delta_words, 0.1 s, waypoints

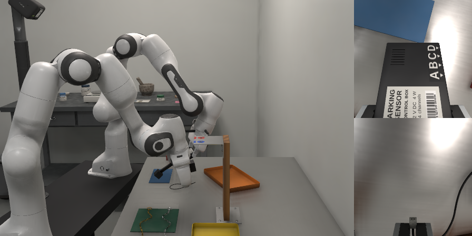R 16 596 1454, 19 98 9, -13 -7 99, 6. L 56 567 1766, -43 90 -4, -18 -4 98, 70. Camera 1457, -1 22 97, 100 3 0

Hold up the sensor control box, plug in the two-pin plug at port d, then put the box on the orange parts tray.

R left 3 up 22 away 17 tipnear 10 ccw 53 tipright 17 close 6 L right 53 up 31 near 72 tipnear 7 ccw 27 tipright 16 close 10
